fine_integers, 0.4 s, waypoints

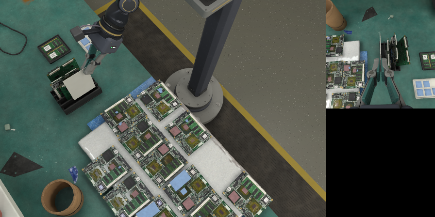R 531 -12 170, 63 -2 -77, -3 -100 0, 2. Camera 663 422 925, -27 -26 -93, -77 64 4
53104,-1238,17018,29491,-474,10550,152

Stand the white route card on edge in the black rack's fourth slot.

53118,-1600,16806,29430,-446,10667,0
